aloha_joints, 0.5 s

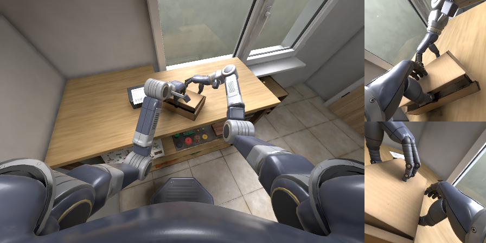R joints 1 54 5 39 53 -80 -64, 646 -54 846, -4 40 -92, 49 81 33, 68, tips 15 6 125, 20 89 126, 4 90 125, -13 91 121, -27 93 108. L joints -17 30 -4 97 5 -79 -3, 552 12 893, 17 -8 -98, -89 42 -19, 54, tips 14 -11 125, 21 -79 126, 4 -82 125, -12 -78 121, -27 -74 110. Torso joints 531. Base. Head 0 58. Camera 102 0 1377, 53 0 -85, 0 -100 0
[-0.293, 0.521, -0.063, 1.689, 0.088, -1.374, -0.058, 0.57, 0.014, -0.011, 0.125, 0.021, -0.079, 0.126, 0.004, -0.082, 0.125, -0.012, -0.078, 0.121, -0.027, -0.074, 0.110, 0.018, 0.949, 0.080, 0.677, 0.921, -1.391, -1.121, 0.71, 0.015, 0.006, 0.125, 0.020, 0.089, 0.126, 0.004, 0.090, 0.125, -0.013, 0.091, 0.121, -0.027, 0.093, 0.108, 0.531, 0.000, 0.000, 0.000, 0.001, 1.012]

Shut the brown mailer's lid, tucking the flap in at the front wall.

[-0.284, 0.480, -0.063, 1.732, 0.095, -1.424, -0.072, 0.70, 0.015, -0.006, 0.124, 0.021, -0.089, 0.125, 0.004, -0.090, 0.125, -0.012, -0.088, 0.121, -0.027, -0.089, 0.110, 0.018, 0.948, 0.079, 0.679, 0.921, -1.391, -1.120, 0.76, 0.015, 0.003, 0.125, 0.021, 0.090, 0.126, 0.004, 0.090, 0.125, -0.013, 0.091, 0.121, -0.027, 0.092, 0.108, 0.531, 0.000, 0.000, 0.000, -0.002, 1.010]
